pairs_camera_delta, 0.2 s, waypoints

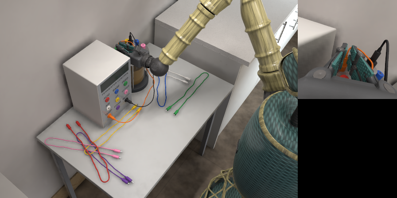R -135 -245 1524, -79 -44 44, 62 -60 51, 12. Base. Camera 1283, 2 -65 -76

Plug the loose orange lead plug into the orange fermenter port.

position x=+0 y=+0 z=-1 rotation rx=-0.2 ry=-0.1 rz=+0.1 grip=+14 | base forward=+0 left=+0 turn_left=+0.0
